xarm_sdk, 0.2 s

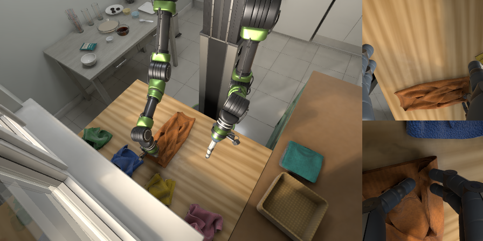R 620 -39 831, 0 -37 -93, 1 -93 37, 19, tips 0 -19 145, 12 17 147, -12 17 147. L 460 306 1041, 3 8 -100, 96 -27 0, 126, tips 0 76 145, 12 -74 147, -12 -74 146. Base. Camera 820 407 1833, -40 -35 -85, -57 82 -7
right.set_servo_cartesian([619.8, -39.4, 831.0, 158.1, 0.0, 0.4])
right.set_gripper_position(126)
right.move_thumb(0.0, -18.7, 145.4)
right.move_index(11.5, 17.1, 146.6)
right.move_middle(-11.5, 17.1, 146.6)
left.set_servo_cartesian([460.1, 306.3, 1041.4, 179.7, -4.9, 74.5])
left.set_gripper_position(850)
left.move_thumb(0.0, 75.5, 145.4)
left.move_index(11.5, -74.2, 146.5)
left.move_middle(-11.5, -74.2, 146.4)
base.move(0.0, 0.0, 0.0)

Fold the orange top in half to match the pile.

right.set_servo_cartesian([620.3, -39.5, 835.6, 158.1, 0.0, 0.4])
right.set_gripper_position(184)
right.move_thumb(0.0, -23.8, 145.3)
right.move_index(11.5, 22.8, 146.5)
right.move_middle(-11.5, 22.7, 146.6)
left.set_servo_cartesian([460.0, 306.3, 1041.4, 179.7, -5.0, 74.5])
left.move_index(11.5, -74.1, 146.6)
left.move_middle(-11.5, -74.1, 146.5)
